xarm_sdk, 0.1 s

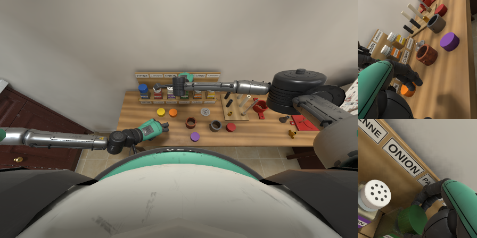R 520 -33 914, 19 -20 -96, 98 -6 20, 39, tips 15 19 124, 24 73 125, 5 73 125, -10 40 63, -21 39 56. L 266 93 878, 28 -9 -96, -49 84 -23, 53, tips 15 -13 124, 24 -81 125, 6 -81 125, -10 -40 66, -21 -39 60. Base. Head 0 63. Camera 68 0 1434, 44 0 -90, 0 -100 0
right.set_servo_cartesian([520.3, -32.6, 913.8, 168.1, 10.7, 84.1])
right.set_gripper_position(348)
right.move_thumb(14.9, 18.8, 124.1)
right.move_index(23.8, 72.9, 125.2)
right.move_middle(5.1, 73.3, 125.2)
right.move_ring(-9.9, 40.3, 62.9)
right.move_little(-20.9, 39.4, 56.3)
left.set_servo_cartesian([266.3, 93.3, 877.8, -166.7, 11.1, -147.5])
left.set_gripper_position(470)
left.move_thumb(15.1, -12.8, 124.1)
left.move_index(24.1, -80.8, 125.4)
left.move_middle(5.7, -81.0, 125.4)
left.move_ring(-10.1, -40.4, 66.3)
left.move_little(-21.1, -38.8, 59.8)
base.move(0.0, 0.0, 0.0)
head.move(-0.1, 63.0)

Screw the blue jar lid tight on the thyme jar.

right.set_servo_cartesian([521.6, -33.2, 914.4, 168.1, 10.7, 71.6])
right.set_gripper_position(218)
right.move_thumb(19.9, 63.8, 105.1)
right.move_index(20.9, 48.9, 118.2)
right.move_middle(5.1, 48.3, 115.1)
right.move_ring(-9.9, 40.3, 60.6)
right.move_little(-20.0, 39.2, 55.0)
left.set_servo_cartesian([266.3, 93.4, 877.7, -166.7, 11.1, -147.5])
left.move_thumb(14.8, -12.9, 124.9)
left.move_middle(5.2, -81.0, 125.3)
left.move_ring(-10.1, -40.7, 66.0)
left.move_little(-20.7, -38.7, 59.7)
base.move(0.0, -0.1, 0.0)
